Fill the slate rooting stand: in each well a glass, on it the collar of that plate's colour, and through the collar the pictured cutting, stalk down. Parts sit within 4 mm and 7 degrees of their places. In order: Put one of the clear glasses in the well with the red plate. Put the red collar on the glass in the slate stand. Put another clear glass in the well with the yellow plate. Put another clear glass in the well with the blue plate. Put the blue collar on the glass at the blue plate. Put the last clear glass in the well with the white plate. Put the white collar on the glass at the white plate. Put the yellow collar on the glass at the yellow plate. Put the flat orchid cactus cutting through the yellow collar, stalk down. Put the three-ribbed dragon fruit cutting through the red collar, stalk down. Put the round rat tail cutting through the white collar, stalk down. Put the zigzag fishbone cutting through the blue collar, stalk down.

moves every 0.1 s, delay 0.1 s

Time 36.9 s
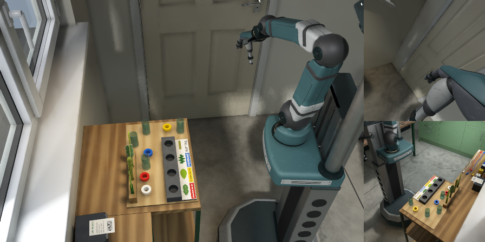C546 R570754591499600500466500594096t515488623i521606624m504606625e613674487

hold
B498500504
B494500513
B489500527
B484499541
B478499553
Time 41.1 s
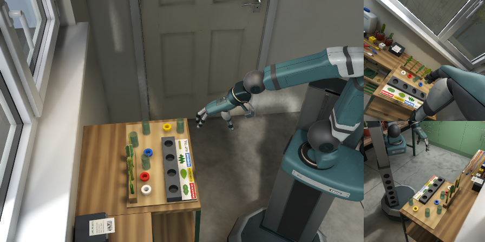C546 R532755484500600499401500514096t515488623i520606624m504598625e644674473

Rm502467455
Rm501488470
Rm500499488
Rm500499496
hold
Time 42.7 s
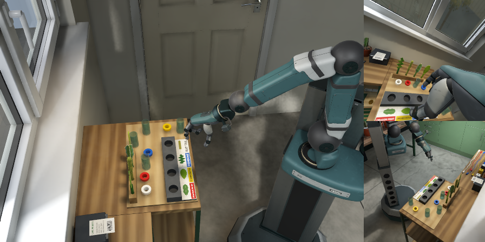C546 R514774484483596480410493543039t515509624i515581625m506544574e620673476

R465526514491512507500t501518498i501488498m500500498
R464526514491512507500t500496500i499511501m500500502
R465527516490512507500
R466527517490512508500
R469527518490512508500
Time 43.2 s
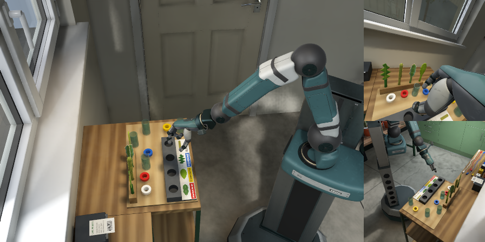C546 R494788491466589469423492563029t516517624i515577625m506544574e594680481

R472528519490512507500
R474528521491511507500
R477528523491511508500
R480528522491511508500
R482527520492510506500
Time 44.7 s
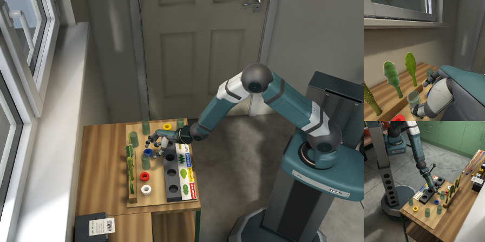C546 R470815505439569461447500585034t515513624i515581625m506544574e562705491

R490516494500498500500t500512499i501489499m500500498
R492514494t500498501i500502501m500500501
R493511495500499500500m500500501
hold
R499502499
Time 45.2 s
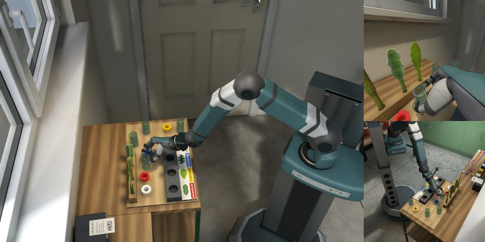C546 R465823502440569460444500583025t515519624i516575625m506544574e557713491

hold
hold
Rt500506500i500495500
hold
Rt500506500i500494500
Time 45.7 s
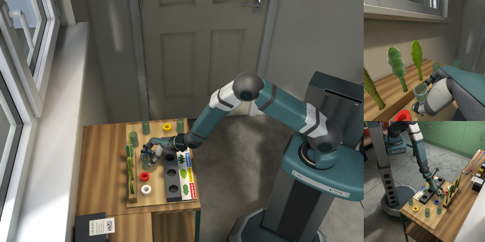C546 R464823501440569460444500583027t515518625i515576626m506544574e557713491

Rt500506500i500494500
Rt500502499i500497499
Rt500506498i500494498m500500499
Rt501511497i501490497m500500497
Rt501512498i501489498
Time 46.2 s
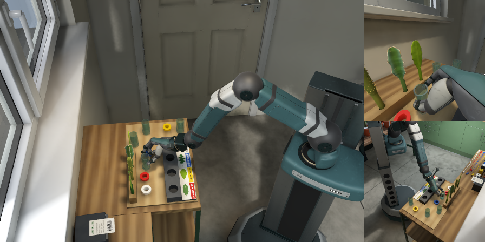C546 R464823501440569460444500583018t515523624i515570625m506544574e557713491

R501493500m500500497
R501482499t501511498m500500497
R506474494500499500500m500500497
R514473485500498500500m500500497
R523478475500496500500
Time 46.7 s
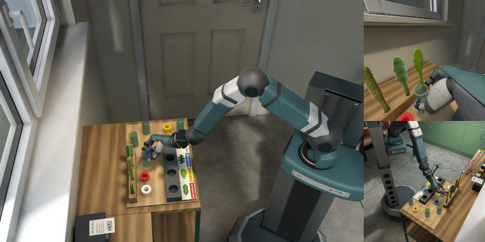C546 R466815500440569459444500583017t515525624i515570625m506544569e560708490

R530487466500495500500m500500497
R534494460500494500500
R536496458500493500500
R535496459500493500500m500500497
R534497460500493500500
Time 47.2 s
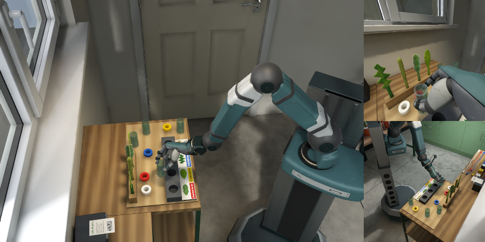C546 R484810481444569453435500576017t515524624i515570625m506544566e568697482

R527501467500494500500
R517508478500496500500m500501499
R508510487500497499500
R503506494
hold
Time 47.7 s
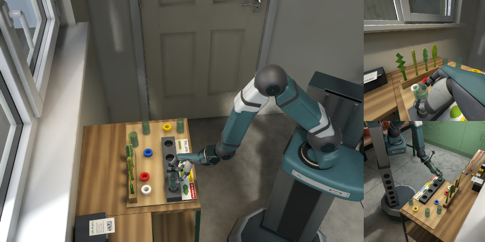C546 R494812469449569449429500571018t515524624i515570625m506545563e570694477

hold
hold
R499502499501499500500
R499504499502498499500
R500507499502498499500
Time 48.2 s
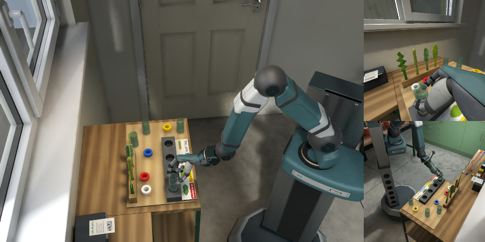C546 R494813468450570449429499570018t515524624i515570625m506545563e570695476

R500509500501499499500
R500511500
R500513500
R500514500
R500513500
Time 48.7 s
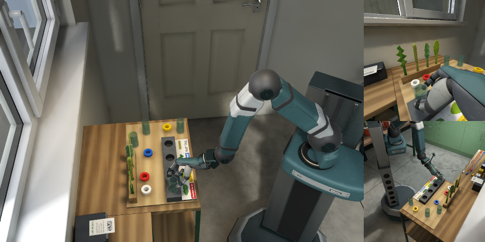C546 R494819468451571450428499569018t515524624i515570625m506545563e566698476

hold
R501502500
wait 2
R500501501t500508498i501492498
Rt500503500i500497500
R500500500t500499500i500501500
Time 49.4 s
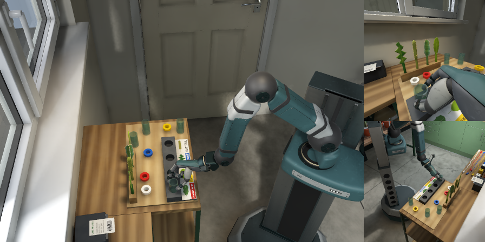C546 R494821468451571450428499569018t515524624i515570625m506545563e564701476

R500498500t500497500i500503500
R504492504500501500500t500495500i500505500
R508484509500502500500t500487500i500513500m500499505
R508478515500503500500t500489500i500510500m500498507
R504477519500504500500t500493500i500506500m500499509
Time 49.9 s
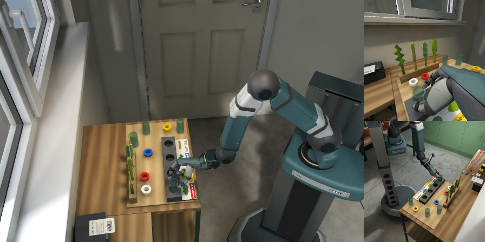C546 R496818470450571450429499570027t515518625i515576626m506544564e567698477

R493481524500505500500
R482488529500506500500m500501504
R473496532499507501500m500500502
R467503533499507501500m500500502
R464513528499505501500
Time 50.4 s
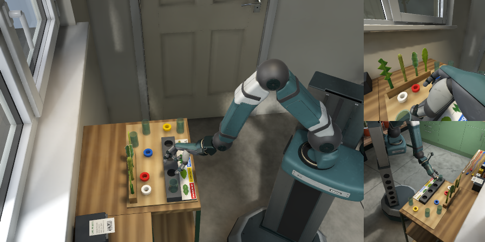C546 R490810484445571455436499577037t515511625i515582625m506544573e571694482

R464521521499504501500
R469526512
R475527504500500501500
R483523498
R489516496500499500500
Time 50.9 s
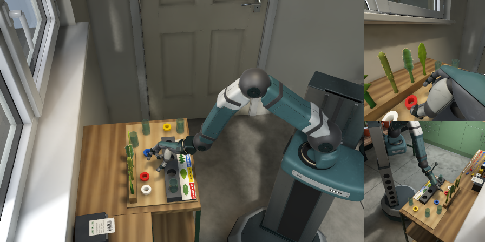C546 R472821492442569457440500580037t515511625i515582625m506543574e560708487

R495508497
hold
hold
hold
R496506498t500502500i500498500
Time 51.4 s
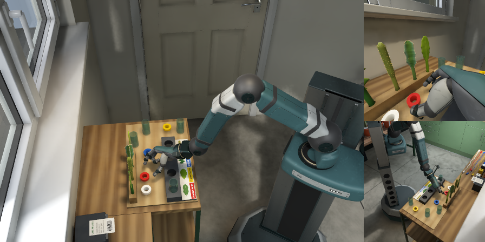C546 R469825491443569456440500580037t515511625i515582625m506543574e556712486

R492512495500499501500t500506500i501494500m500500498
R490516493t500502500i500498500m499500500
R490516492500498500500t500506499i501494499m500500499
R492513493t500499500i500501500m500500501
R494510495500499500500
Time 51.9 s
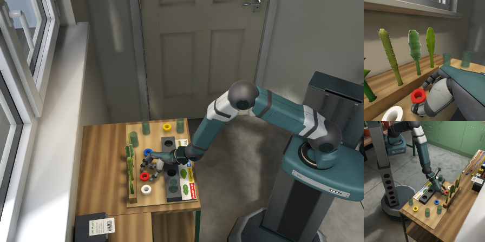C546 R466831488443569455438500578031t516515625i515578625m506543574e553718485

R497506497
hold
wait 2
Rt500511500i500490500
Rt500504500i500496500m500500499
Rt500504500i500496500m500500501
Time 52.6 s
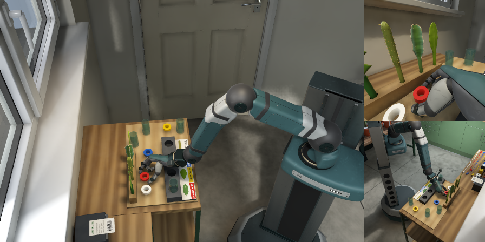C546 R464834487444569455437500578030t516516625i515578626m506543574e551721485

Rt500505500i500495500m500500501
Rt500505499i500494499m500500499
Rt500509498i500490498m500500497
Rt500512497i501488497
Rm500500497
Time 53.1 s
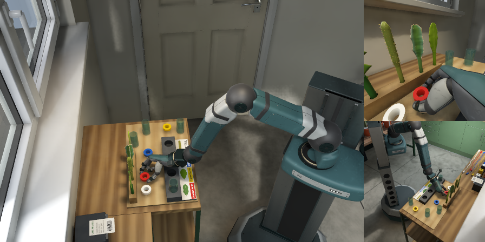C546 R464834487444569455437500578021t515521625i515571625m506543573e551721485

R500494500t501512498i502488498m500500497
R500484500m500500497
R505474497m500500497
R513467492500499500500
R523466486500498500500m500500497
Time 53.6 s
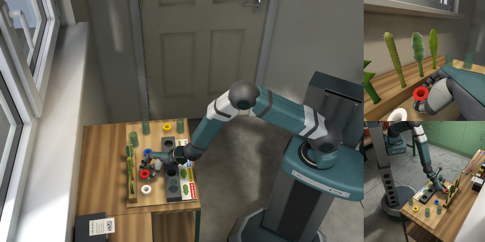C546 R465828486444569454437500578020t515522624i516571626m506543569e554716484

R532472480500497500500
R537478477500496500500m500500497
R539480475500496500500
R538482476500496500500
R534485477500496500500m500501498
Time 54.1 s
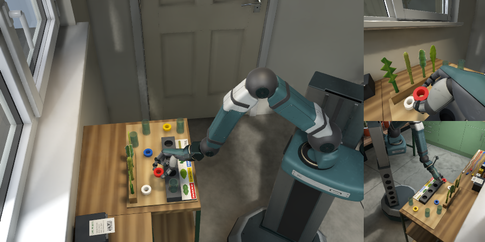C546 R482813477446569452433500574020t515522624i516571626m506544565e566699480

R527492481500496499500
R517501487
R508505493
R503504497
hold
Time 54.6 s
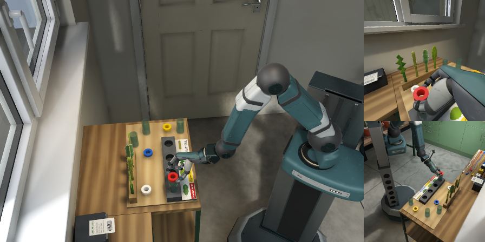C546 R494810469449569449430500571021t515522624i516571626m506545563e572693476

hold
R500500499500500500500
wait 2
R500500499
Rt503512498m500501500
hold
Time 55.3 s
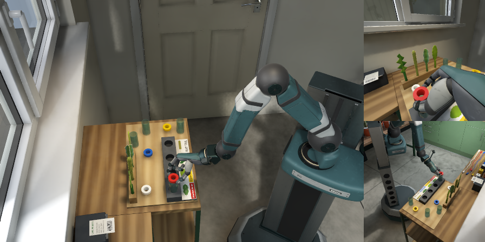C546 R494811469449569449429500571021t515522624i516571626m506545563e571693476

hold
R500506500
R499511500499501500500
R499512500
R500510501
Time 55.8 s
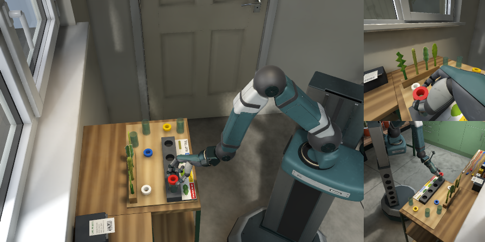C546 R494814469449568448430501571021t517522624i516571626m506545563e569695476

R501506501t500512497
hold
hold
R500501500t500506499i500494499
Rt501500500i500499500
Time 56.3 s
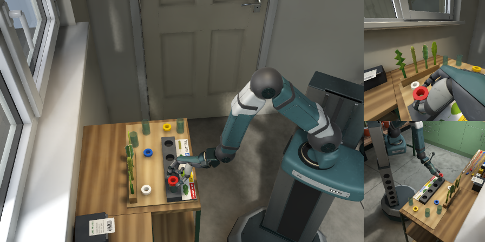C546 R494816469448568449430501571021t517522624i516571626m506545563e567697476

Rt500498500i500502500
R500499500t500496500i500504500
R505491505500501500500t499491500i500510500m500499503
R510482511500503501500t499491500m500499506
R510478522500505501500t499494500
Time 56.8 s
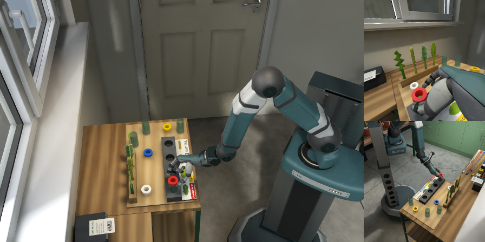C546 R496813470448568449431501572031t516516624i516578626m506545564e569696477

R507480533500507500500t499498500i499502500m500500506
R499486542500509500500m500500505
R493493549500511500500m500499505
R489497552500511500500i500499500
R487498553500511500500
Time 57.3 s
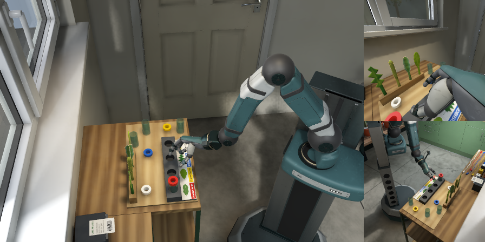C546 R496806491440568458443500582036t515512624i515582626m506544573e576690484

R486500553500510500500
R484501552501509501500
R482503552501509501500
R481504551500508500500
R481505551500508500500
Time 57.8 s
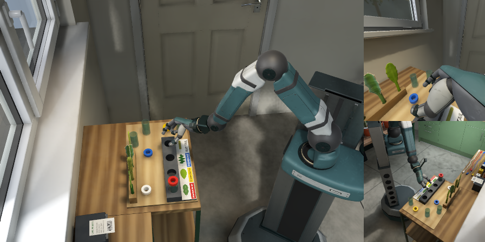C546 R486806518433567469458500591035t515512624i515581626m506543574e574694494

R481505551500507501500
R481505551501507501500
R482506551501507500500
R483507546500506500500
R483509539500505500500
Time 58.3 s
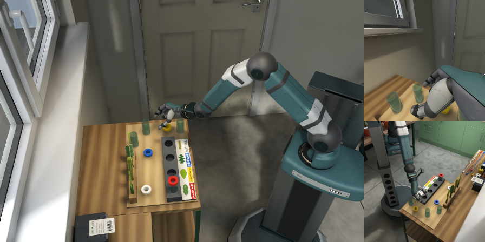C546 R475809545430567477469500595035t515512624i515581626m506543574e569704505

R485512524
R488513511
R493508503501500501500
hold
hold
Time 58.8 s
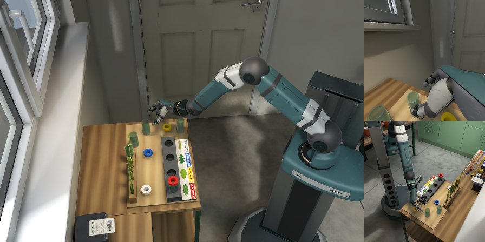C546 R468814553429567479472500596035t515512624i515581626m506543574e564713510

hold
hold
hold
R496506499t500502500i500498500
R491512498500499499500t500506500i500494499m500500499
R488516497500498499500t500502500i500498500m500500501
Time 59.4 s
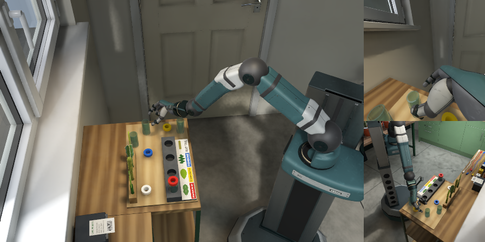C546 R468815553428567479472500596035t515512624i515581626m506543574e564714511

R488516496t500507499i500494499m500500499
R489513496t500501500i500498500m500500501
R491510497500499500500t500506499i501493499m500500499
Rt500499500i500502500m500500501
R499502500
